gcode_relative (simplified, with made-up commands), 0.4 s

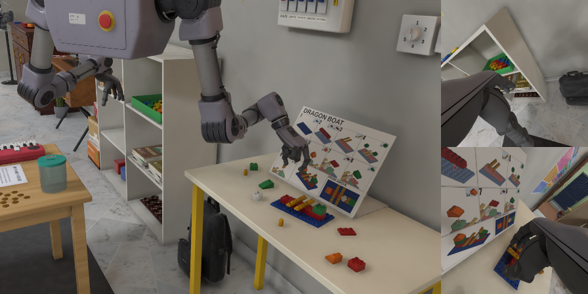R 398 -441 126, 0 0 -100, -26 -96 0, 44, tips 15 17 124, 23 76 126, 5 77 125, -11 40 66, -27 38 59. L 487 386 218, 0 0 -100, -100 0 0, 96, tips 15 12 123, 26 -105 124, 5 -106 125, -16 -106 122, -40 -102 103. Base. Camera -894 -684 647, 87 35 -34, 39 -92 5

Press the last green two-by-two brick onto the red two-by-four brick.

T1 G91 G1 X11.6 Y12.7 Z2.0 A0.0 B0.0 C9.0 S51.2
T1 M100 (thumb) 0.1 -4.1 0.0
T1 M100 (index) -0.1 4.0 -1.0
T1 M100 (middle) 0.0 4.0 0.0
M100 (base) 0.2 0.3 0.0
